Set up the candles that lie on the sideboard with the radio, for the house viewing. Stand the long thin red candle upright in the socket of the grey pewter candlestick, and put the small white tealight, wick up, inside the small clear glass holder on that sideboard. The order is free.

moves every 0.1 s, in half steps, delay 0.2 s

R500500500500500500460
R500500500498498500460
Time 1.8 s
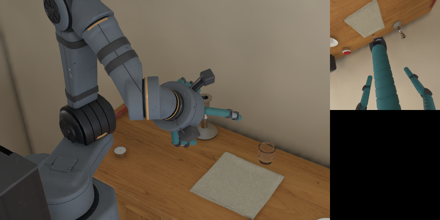C535 R522662469547562563412524541128e453585459

R498502502496492498460
R494504506494484496460
R490506508490478494460
R486508512488472492460
R481512515488470492465
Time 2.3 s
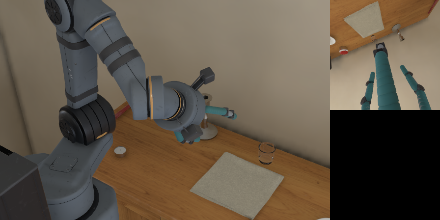C535 R521662470543563565410527533100e454585458

R479516519486468492500
R475518521486468492500
R471518525486468492500
R467520527486470490500
R465524531486470492500
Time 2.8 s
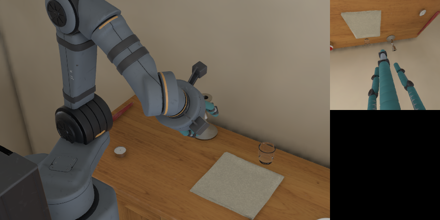C535 R515666475528569567407537502060e455585457

R463526533488468492500
R461528533488468492500
R459530535486470492500
R457532539486470492500
R455534538486468492500
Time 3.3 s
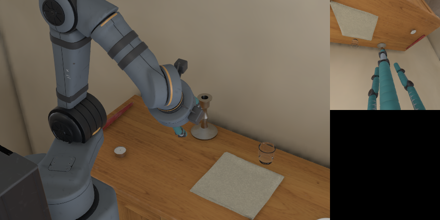C535 R505673483515575564415543470060e451585459

R455534538486468492500
R455534538486470492500
R453536540486470492500
R453536540486470490500e476506501
R451538540486468490500e480508501
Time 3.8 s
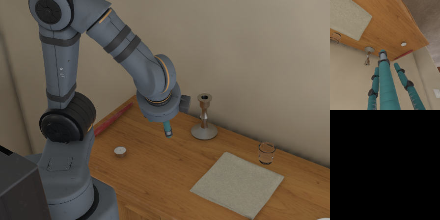C535 R493683494504583556431543441060e446585462

R451538540486468492500e486506508
R455538540486470492500e490508512
R457540541486470492500
R455538538488470490500
R457538537488470490500
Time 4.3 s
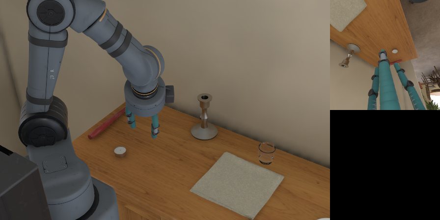C535 R480694506495589545456538419060e442587464

R459538537486468492500
R459540535486468492500
R463538533488470490500
R465536531488470492500
R465536529488468492500
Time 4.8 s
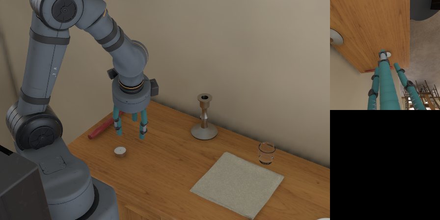C535 R468705516492595530486529405060e442590472

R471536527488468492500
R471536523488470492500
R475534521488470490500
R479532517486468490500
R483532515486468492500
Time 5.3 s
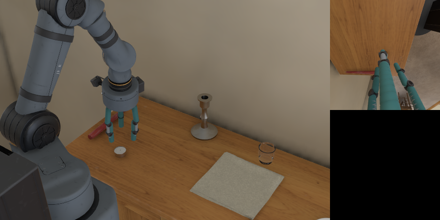C535 R460715523493598516516517403060e442594484

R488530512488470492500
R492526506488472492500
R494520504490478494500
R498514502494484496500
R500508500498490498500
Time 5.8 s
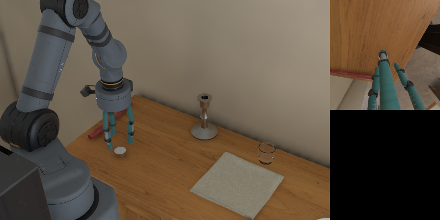C535 R456723527499600502544503410060e440600496

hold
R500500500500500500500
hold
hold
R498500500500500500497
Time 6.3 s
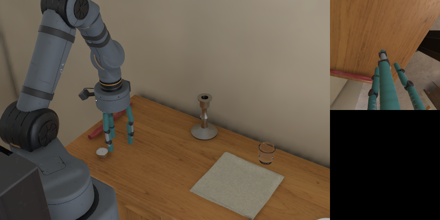C535 R456724527500600500549500413060e440602498

R490502500
R478504499
R460508501
R446512500
R444514500
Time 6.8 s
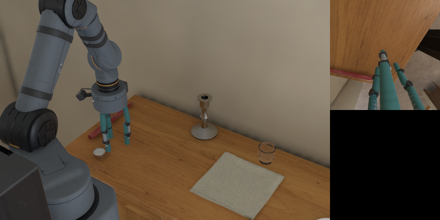C535 R453725527500600500549500413057e439602498

R452512500
R468508501
R482506499
R492504500
hold
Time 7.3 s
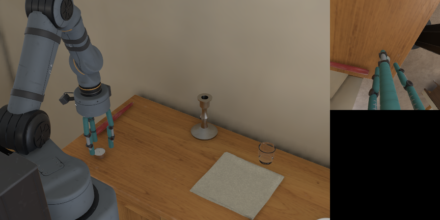C535 R441728527500600500549500413057e430603499

hold
hold
R502506500500502500497
R500512500
R500518502
R500520502
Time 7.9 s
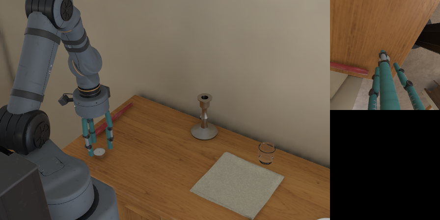C535 R440729527500600500549500413055e430604500

R500516500
R500510500
hold
hold
hold
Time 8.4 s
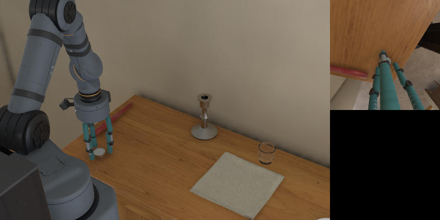C535 R440733527500600500549500413054e431607503

R500500500500500500480
hold
hold
hold
hold
hold
